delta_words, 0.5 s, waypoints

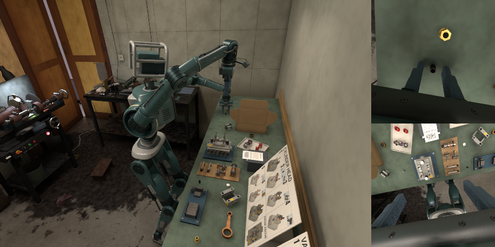R 197 405 1028, 0 100 0, -27 0 -96, 110. L 305 862 1626, 1 100 -1, 96 -1 -27, 34. Base. Camera 882, -3 51 86, 100 6 0

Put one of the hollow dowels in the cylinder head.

R left 31 down 29 near 23 L up 1 tipaway 0 close 34 B500500500
